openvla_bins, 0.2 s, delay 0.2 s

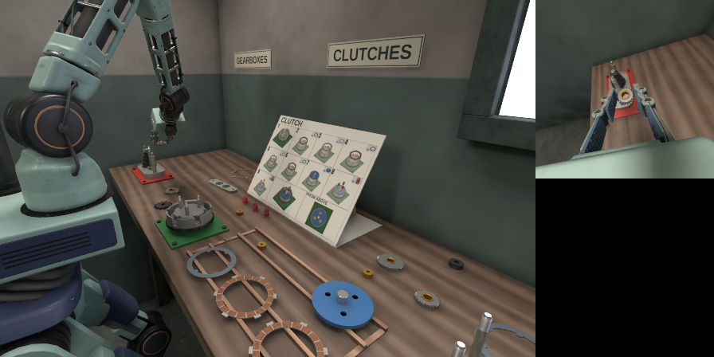R -404 -147 1102, -45 34 83, 83 -20 53, 36. Base. Camera 417, 0 -94 -35

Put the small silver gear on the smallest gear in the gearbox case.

110 127 141 127 129 128 51 128 128 128
